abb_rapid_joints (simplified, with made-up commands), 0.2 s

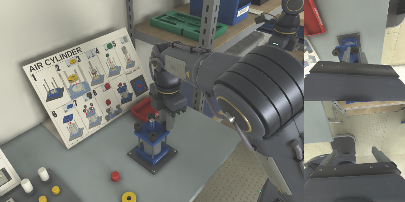R joints -33 -5 -20 110 -22 80 18, 329 -235 207, 0 0 -100, 0 -100 0, 110. L joints 0 26 19 92 -29 71 -75, 471 164 138, 0 0 -100, -97 24 0, 24. Torso joints 424. Base. Camera 141 588 650, 53 -58 -62, -74 -67 -1
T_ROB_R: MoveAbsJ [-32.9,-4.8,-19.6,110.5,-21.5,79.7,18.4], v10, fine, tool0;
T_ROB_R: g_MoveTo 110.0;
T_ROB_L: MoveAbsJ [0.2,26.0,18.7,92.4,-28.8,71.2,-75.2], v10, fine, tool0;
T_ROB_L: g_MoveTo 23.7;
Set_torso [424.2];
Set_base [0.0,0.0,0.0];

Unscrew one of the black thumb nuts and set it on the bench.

T_ROB_R: MoveAbsJ [-32.9,-4.8,-19.6,110.5,-21.5,79.7,18.3], v10, fine, tool0;
T_ROB_L: MoveAbsJ [-2.8,25.6,14.6,92.5,-27.1,70.6,-46.0], v100, fine, tool0;
T_ROB_L: g_MoveTo 0.0;
Set_base [-0.2,0.0,0.0];
